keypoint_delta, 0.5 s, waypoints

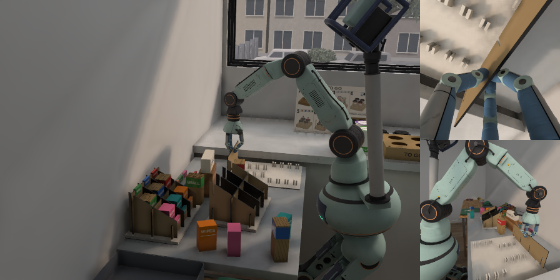R 115 640 1961, 0 100 0, -98 0 22, 0, tips 0 -10 146, 4 4 146, -6 4 145. Base. Camera 750, 0 29 96, 100 -1 0

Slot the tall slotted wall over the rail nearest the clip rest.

R497370478522499517480500484t500522486i476485477m525485478
